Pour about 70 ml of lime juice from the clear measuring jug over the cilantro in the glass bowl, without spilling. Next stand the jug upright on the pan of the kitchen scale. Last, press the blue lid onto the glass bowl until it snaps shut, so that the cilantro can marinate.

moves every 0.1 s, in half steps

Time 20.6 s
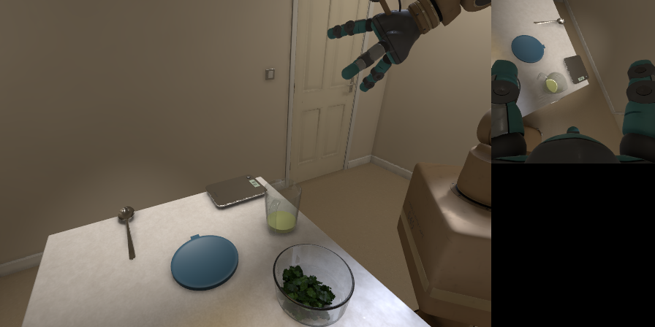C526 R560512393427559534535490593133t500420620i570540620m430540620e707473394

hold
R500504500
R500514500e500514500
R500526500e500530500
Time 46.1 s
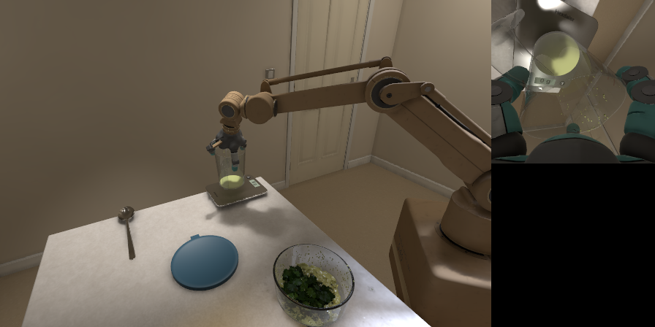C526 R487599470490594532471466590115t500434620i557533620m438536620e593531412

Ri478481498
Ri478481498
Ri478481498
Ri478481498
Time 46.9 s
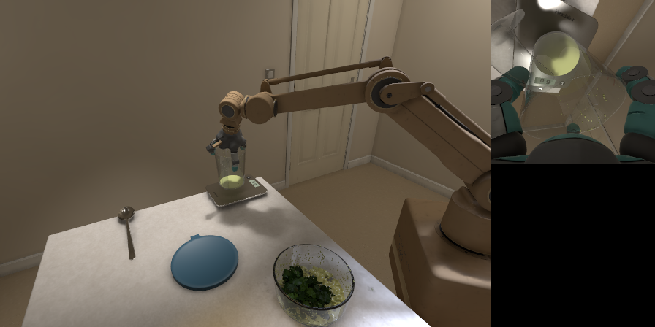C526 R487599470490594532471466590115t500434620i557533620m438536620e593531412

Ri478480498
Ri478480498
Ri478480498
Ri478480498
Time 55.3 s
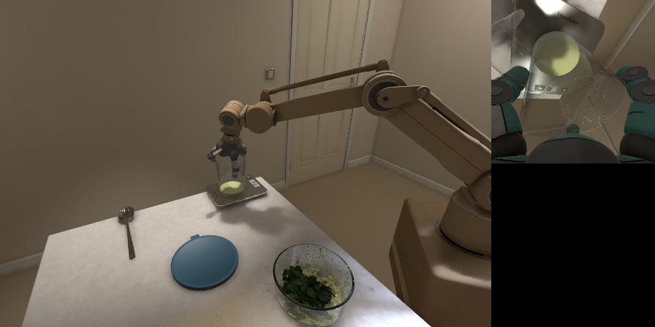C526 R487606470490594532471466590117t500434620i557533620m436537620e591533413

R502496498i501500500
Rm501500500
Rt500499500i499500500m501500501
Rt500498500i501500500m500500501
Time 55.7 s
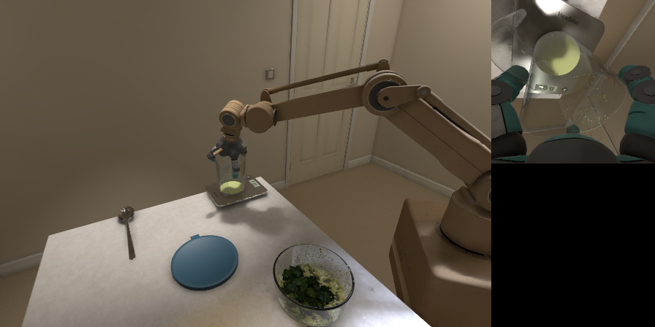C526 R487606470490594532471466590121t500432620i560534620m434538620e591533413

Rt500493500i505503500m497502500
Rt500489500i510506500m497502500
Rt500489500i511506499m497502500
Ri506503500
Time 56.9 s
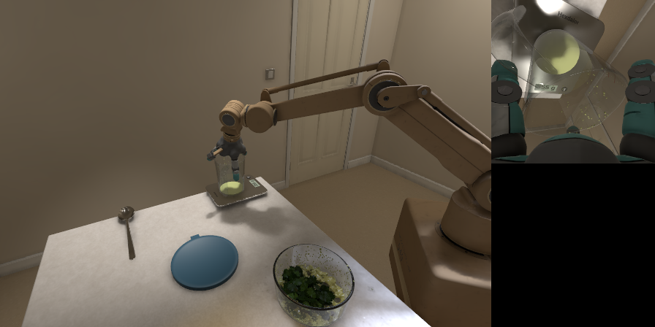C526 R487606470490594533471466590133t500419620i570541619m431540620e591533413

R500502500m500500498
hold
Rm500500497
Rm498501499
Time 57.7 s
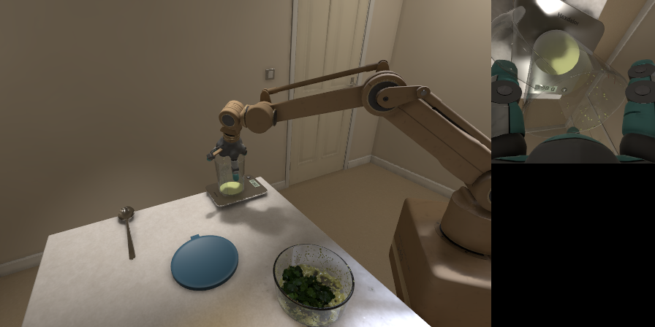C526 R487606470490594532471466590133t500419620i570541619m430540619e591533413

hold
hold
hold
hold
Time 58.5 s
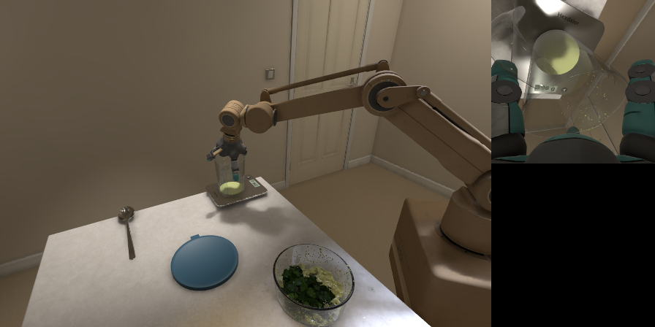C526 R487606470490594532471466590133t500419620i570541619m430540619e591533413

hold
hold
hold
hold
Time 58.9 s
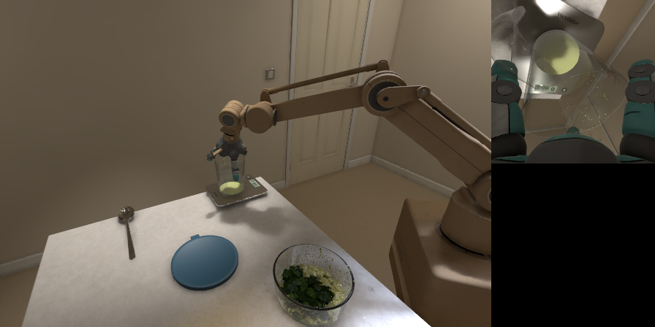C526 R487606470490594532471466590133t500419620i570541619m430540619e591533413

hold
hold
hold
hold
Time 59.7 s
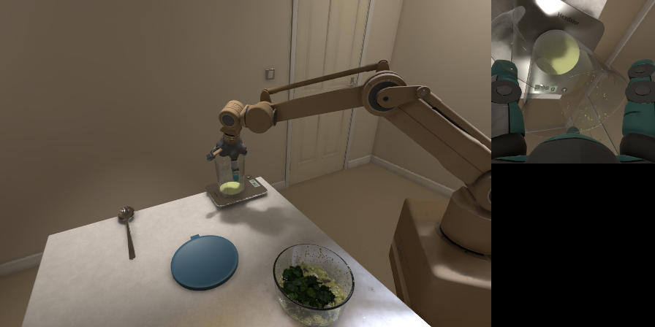C526 R487606470490594532471466590133t500419620i570541619m430540619e591533413

hold
hold
hold
hold
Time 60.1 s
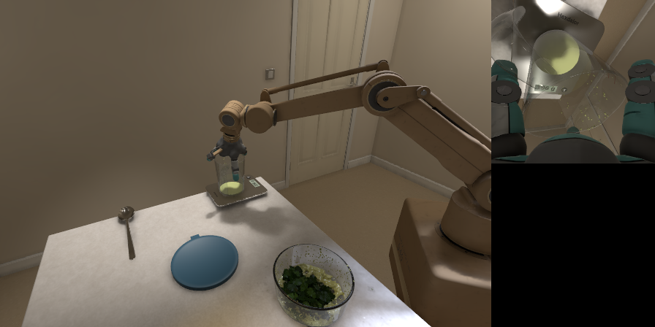C526 R487606470490594532471466590133t500419620i570541619m430540619e591533413

hold
hold
hold
hold
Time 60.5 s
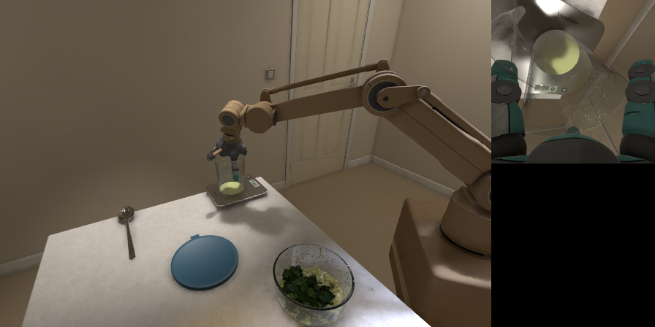C526 R487606470490594532471466590133t500419620i570541619m430540619e591533413

hold
hold
hold
hold
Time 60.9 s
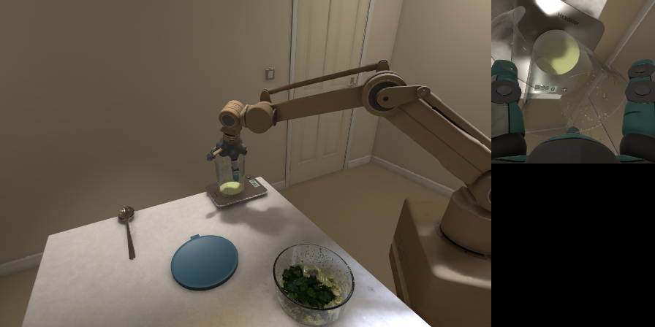C526 R487606470490594532471466590133t500419620i570541619m430540619e591533413

hold
hold
hold
hold
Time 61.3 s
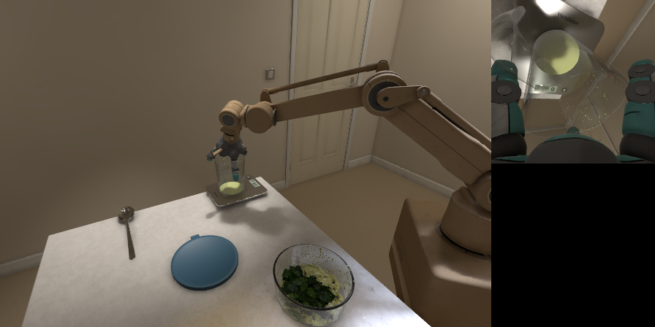C526 R487606470490594532471466590133t500419620i570541619m430540619e591533413

hold
hold
hold
hold
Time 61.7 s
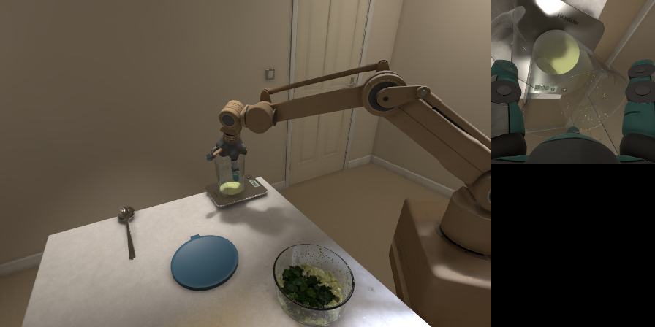C526 R487606470490594532471466590133t500419620i570541619m430540619e591533413

hold
hold
hold
hold
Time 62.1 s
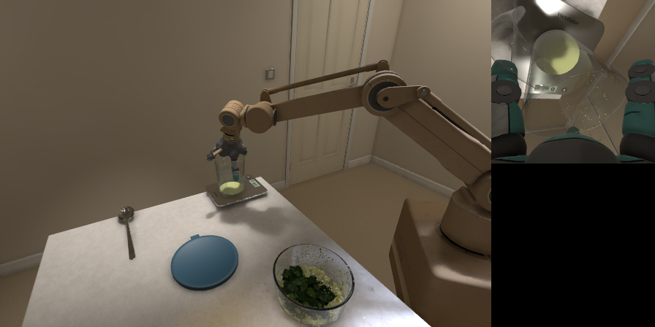C526 R487606470490594532471466590133t500419620i570541619m430540619e591533413

hold
hold
hold
hold
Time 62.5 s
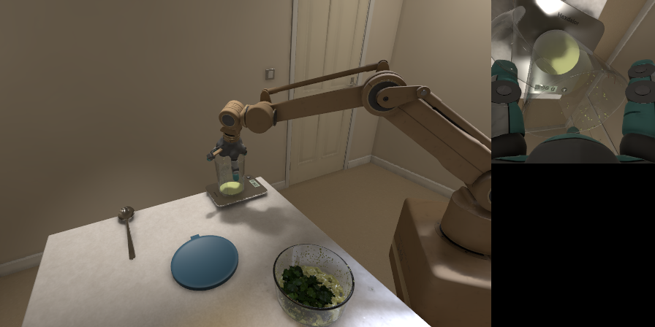C526 R487606470490594532471466590133t500419620i570541619m430540619e591533413

hold
hold
hold
hold
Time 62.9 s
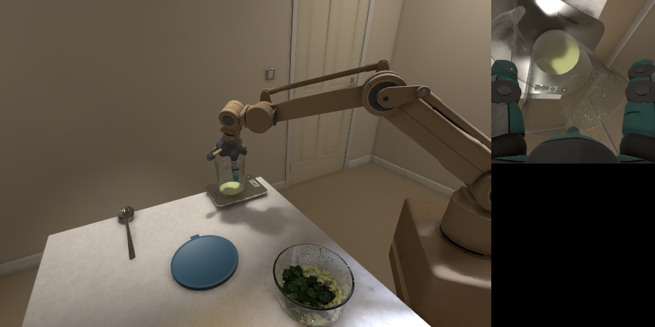C526 R487606470490594532471466590133t500419620i570541619m430540619e591533413

hold
hold
hold
hold
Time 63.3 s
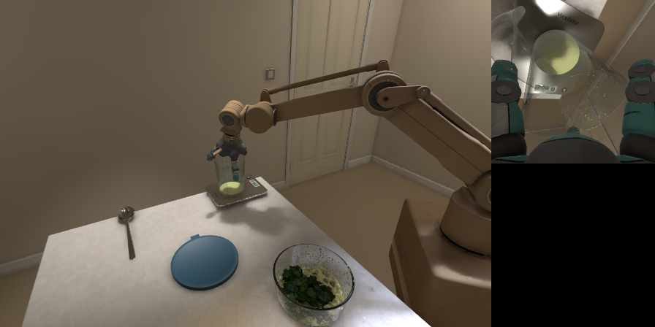C526 R487606470490594532471466590133t500419620i570541619m430540619e591533413

hold
hold
hold
hold
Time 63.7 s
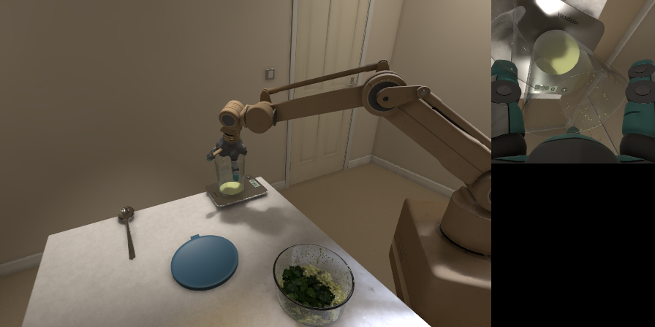C526 R487606470490594532471466590133t500419620i570541619m430540619e591533413

hold
hold
hold
hold
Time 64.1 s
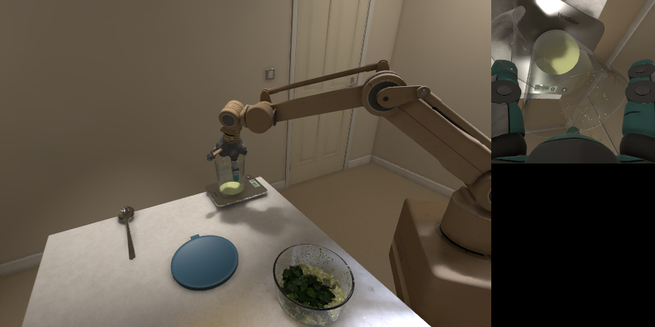C526 R487606470490594532471466590133t500419620i570541619m430540619e591533413

hold
hold
hold
hold
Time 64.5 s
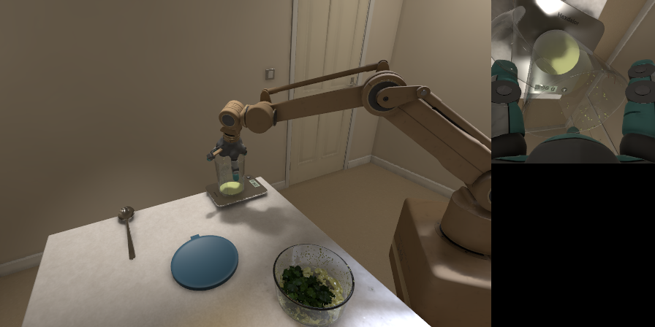C526 R487606470490594532471466590133t500419620i570541619m430540619e591533413

hold
hold
hold
hold
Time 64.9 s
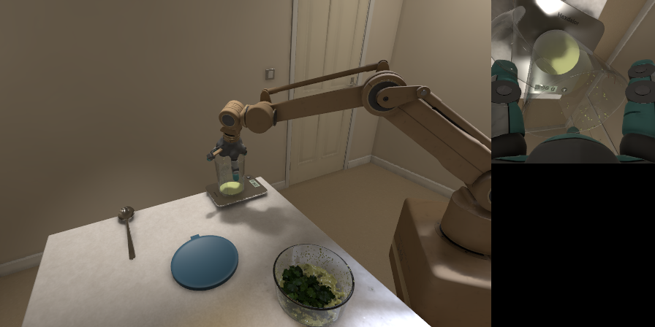C526 R487606470490594532471466590133t500419620i570541619m430540619e591533413

hold
R503478494t500502500i498499500m502499500
R503456490t500502501i497498502m503498502
R506436489t500505502i492496503m508496503
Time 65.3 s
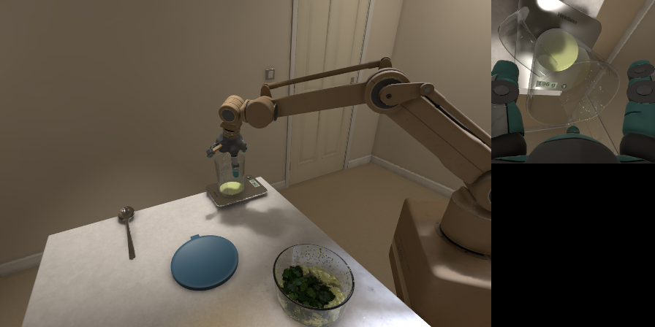C526 R487600469490594532471466590133t500421620i569540620m432539620e592531412

R504426486t500501500i499500500m501499500
R503416482498502500500t500503501i495497502m505497502
R500416474494502501500t500506502i492495503m509495503
R492444446483506504500t500499499i502501499m498501499
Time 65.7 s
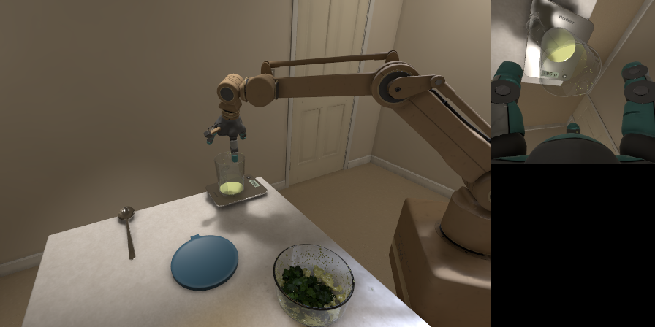C526 R487584464490595529473469591124t500426622i562536623m439535623e595527410

R486480417473510506500t500501500i498499500m502499500
R480508398467512507500t500503501i496497501m504498501
R479520396463512505500t500497498i504502497m495503497
R478526398461512504500
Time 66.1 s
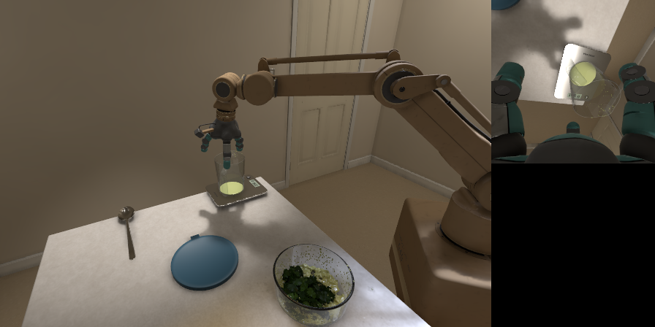C526 R483585443487599507482491598125t500425621i562536622m438536622e594527407

R478532398459512502500m493504497
R480536398460512500500t500498499
R482538400458510500500
R480544402458510498500
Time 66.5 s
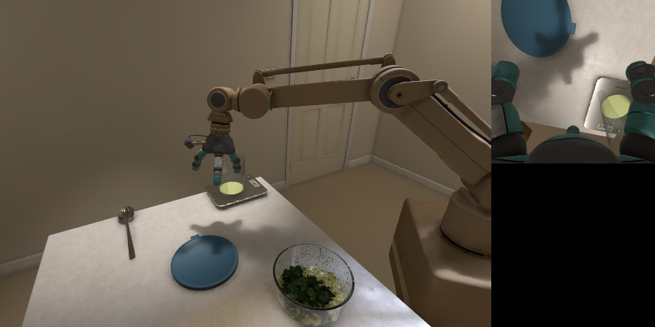C526 R479593422486597479490519598133t500422619i567539619m433539620e592529404

R481548404456510496500
R481554408456508496500
R481558410454506493500
R482564413455506491500
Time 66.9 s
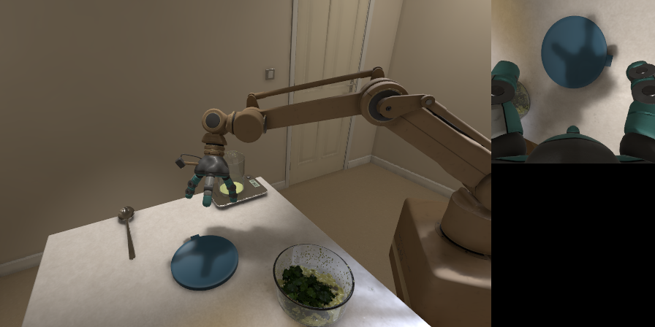C526 R475604402488587451497549587133t500422619i567539619m433539620e586536404

R482566415455504489500
R483564419457504490500
R485560425461502490500
R489548438469500491500
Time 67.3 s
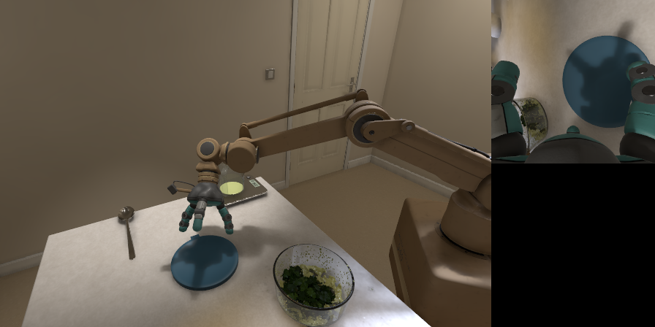C526 R471617386493570429503571570133t500422619i567539619m433539620e579550403

R492534456477500493500
R497518477486500496500
hold
R502502500
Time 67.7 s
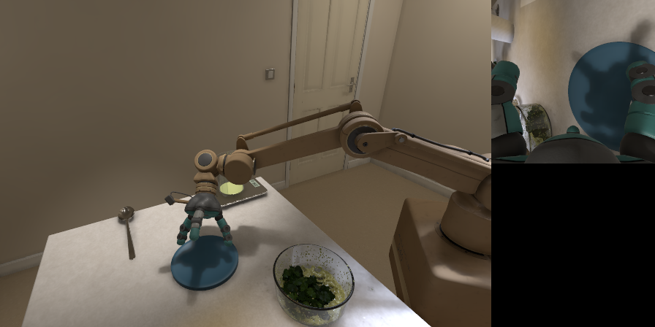C526 R471620381495564424505577564133t500422619i567539619m433539620e576556402

hold
hold
hold
hold
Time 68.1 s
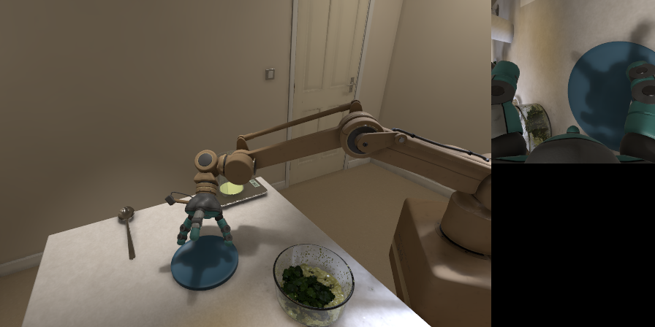C526 R471620381495564424505577564133t500422619i567539619m433539620e576557402

hold
hold
hold
hold
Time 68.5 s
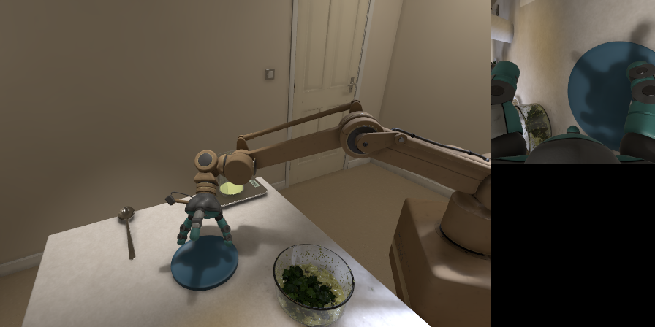C526 R471620381495564424505577564133t500422619i567539619m433539620e576557402

hold
hold
hold
hold
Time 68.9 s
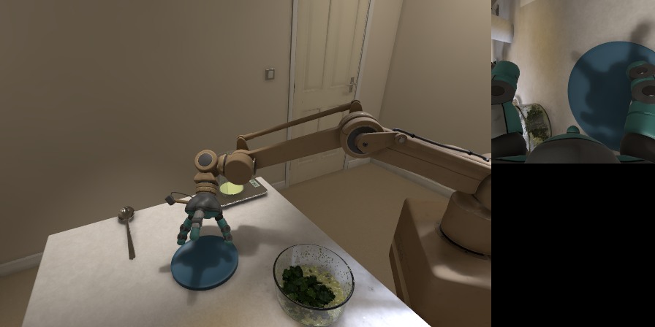C526 R471620381495564424505577564133t500422619i567539619m433539620e576557402

hold
hold
hold
R498514500t500504500i496498500m503498500
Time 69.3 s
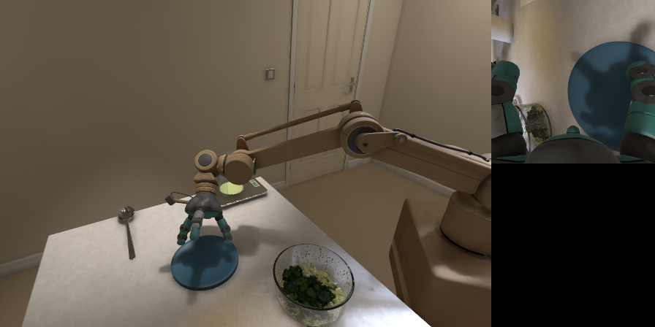C526 R471620381495564424505577564133t500422619i567539619m433539620e576557402

R496530499t500505500i495497500m504497500
R494538499t500505500
R496538499t500505500i496497500m504498500
R500530500t500505500i496498500m504498500
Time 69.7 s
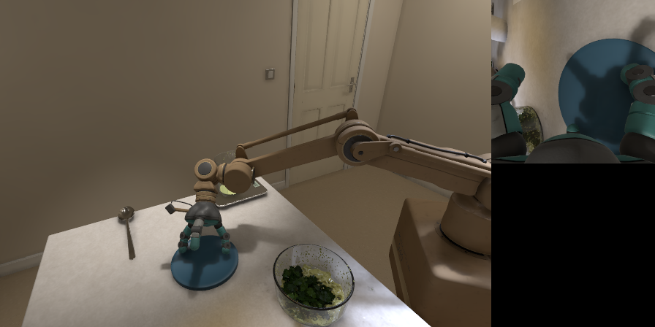C526 R470628381495564424505577564122t500428620i561535620m438536620e574562403

R500522500t500503500i499499500m502499500
R500512500t500505501i493496501m506496501
Rt500510502i485492502m514492502
Rt500513501i481489501m518490501
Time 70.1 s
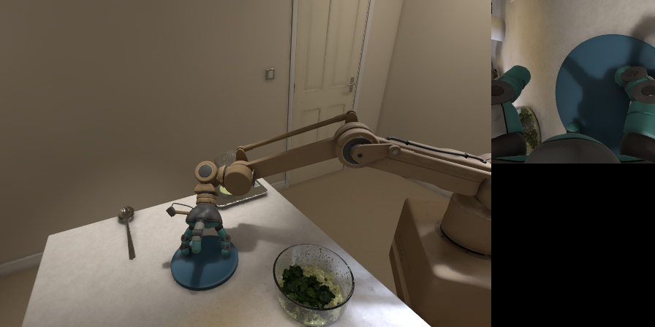C526 R470630382495565424505576564106t500436621i553531621m444532621e574564403

Rt500498499i502501499m500500499
Ri509505498m493504498
Ri512507499m487507498
Ri511506499m488507498
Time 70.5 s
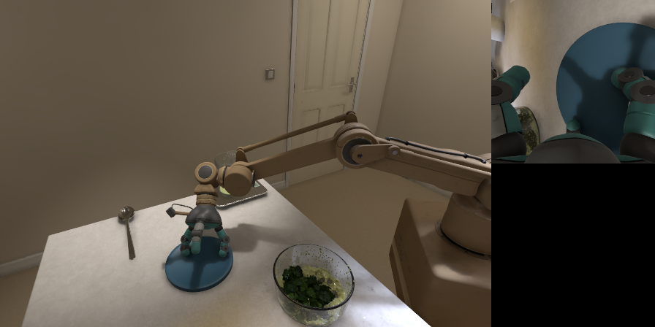C526 R470630381495564424505577564107t500433620i554531620m446531620e574564403

Ri509505499m489506498
Ri510506498m489506498
Rm489506497
Ri510506497m489506497
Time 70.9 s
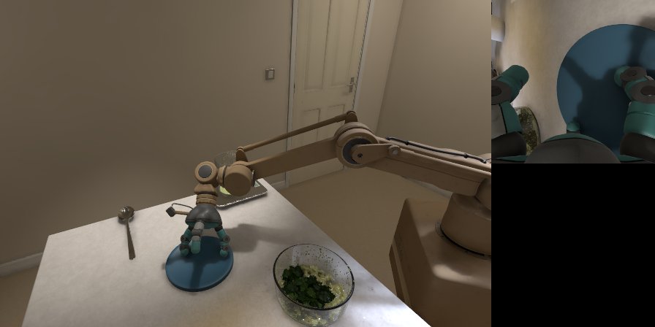C526 R470630381495564424505577564112t500432620i556533620m443533620e574564403

R504508501500508500500m489506497
R508508501500516500500i510506497
R512510502500522500500m490506497
R514510500500528500500
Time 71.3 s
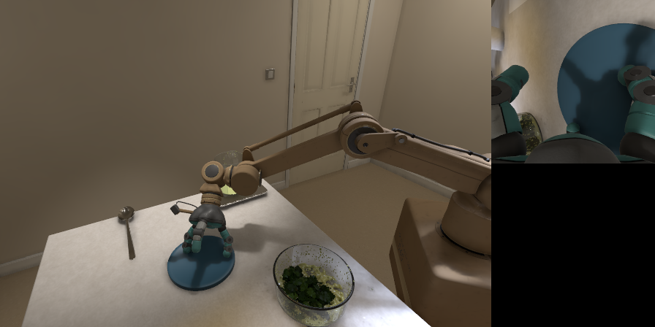C526 R471629382486564425512576563117t500432620i560535619m441534619e576557403

R516510500500532500500
R518512499500534500500
R518512501500534500500
R516512498498534500500i504502499m493504499
